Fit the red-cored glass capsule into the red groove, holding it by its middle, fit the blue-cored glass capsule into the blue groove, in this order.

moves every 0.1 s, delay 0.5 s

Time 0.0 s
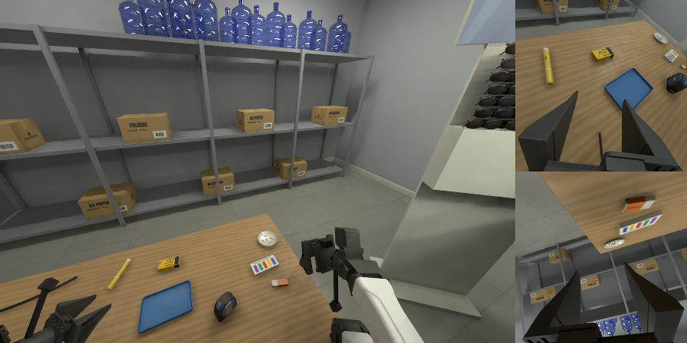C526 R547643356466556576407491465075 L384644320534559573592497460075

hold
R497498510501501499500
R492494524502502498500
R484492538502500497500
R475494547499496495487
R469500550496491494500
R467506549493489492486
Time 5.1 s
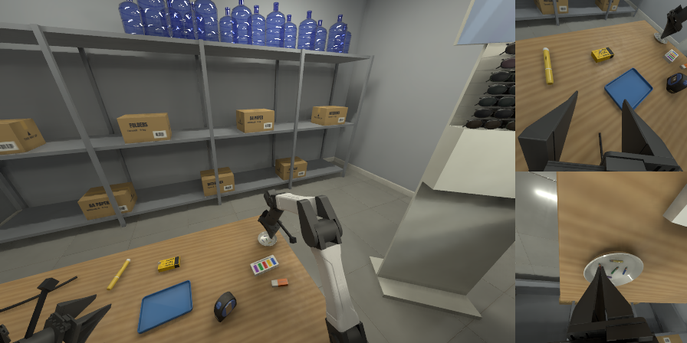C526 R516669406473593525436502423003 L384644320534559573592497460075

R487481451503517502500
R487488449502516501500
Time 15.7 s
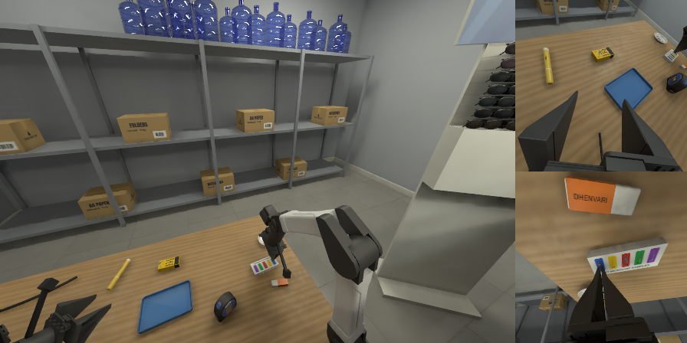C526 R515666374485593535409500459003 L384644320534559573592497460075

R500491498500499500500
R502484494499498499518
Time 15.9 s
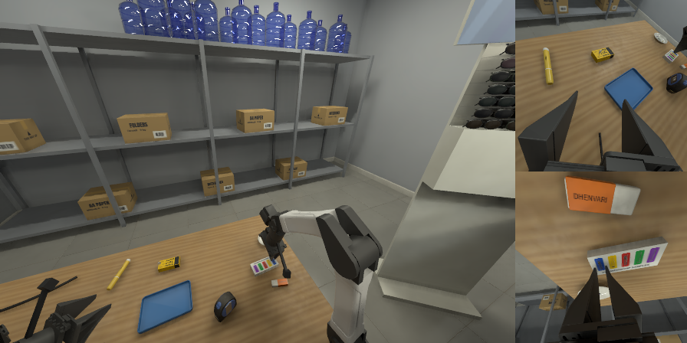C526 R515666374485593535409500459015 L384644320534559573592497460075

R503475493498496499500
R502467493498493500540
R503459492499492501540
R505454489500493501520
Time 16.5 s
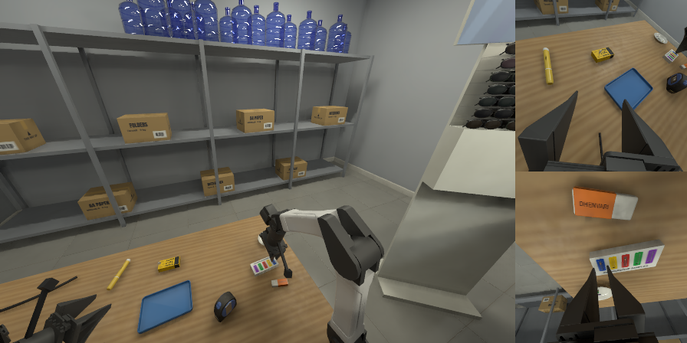C526 R516664372486594532409501458030 L384644320534559573592497460075

R505470493503499503500
R502477496504499503500
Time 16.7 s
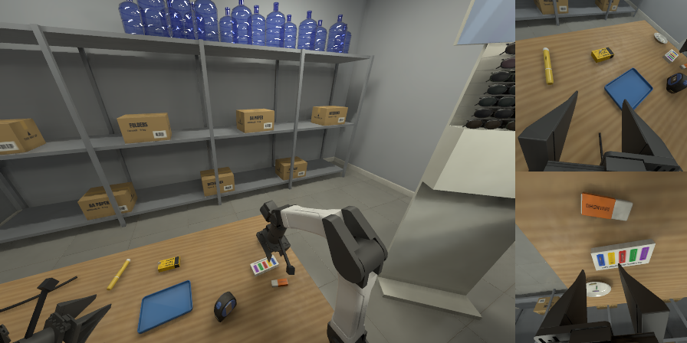C526 R517658371485595529411500454066 L384644320534559573592497460075

R500485500
R500490500
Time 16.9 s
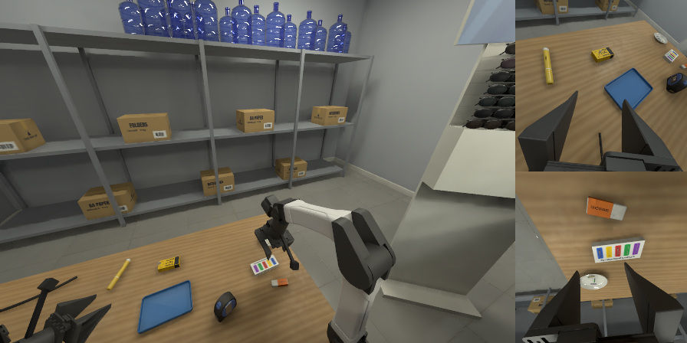C526 R518652369484595528413500451075 L384644320534559573592497460075

hold
R500493500
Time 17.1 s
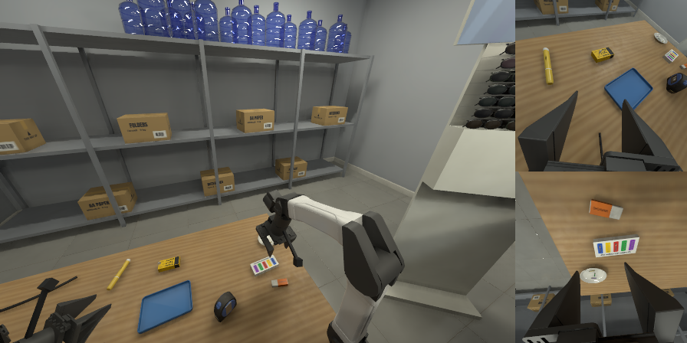C526 R519644367483594529413500450075 L384644320534559573592497460075

hold
hold
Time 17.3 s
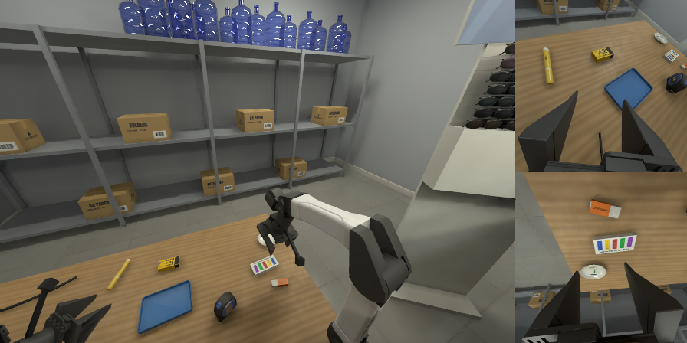C526 R519642366482594530413500450075 L384644320534559573592497460075

hold
hold
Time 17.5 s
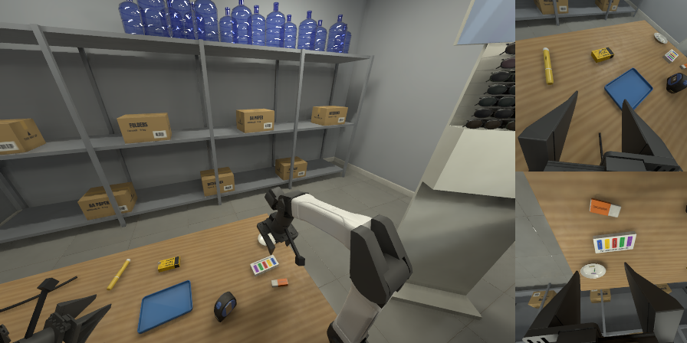C526 R519641366482593531413500450075 L384644320534559573592497460075

hold
hold
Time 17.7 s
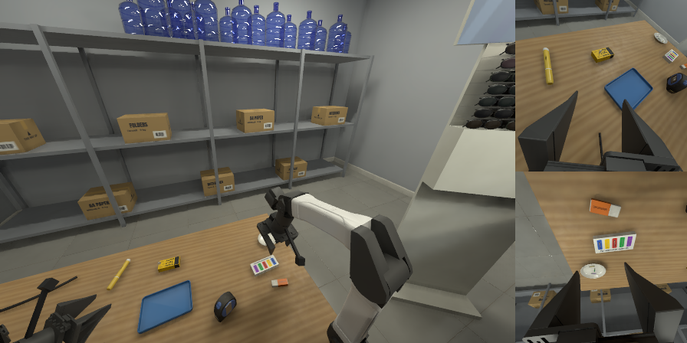C526 R520641366482593531413500450075 L384644320534559573592497460075

hold
hold
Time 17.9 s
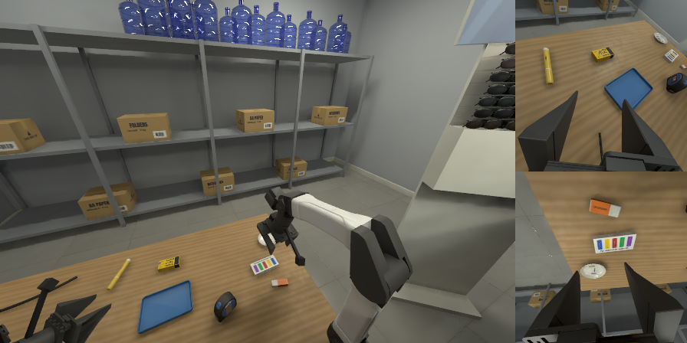C526 R519641366482593531413500450075 L384644320534559573592497460075

hold
hold
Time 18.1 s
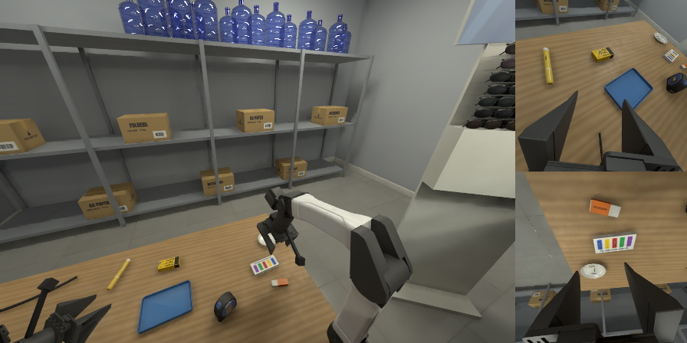C526 R519641366482593531413500450075 L384644320534559573592497460075

done
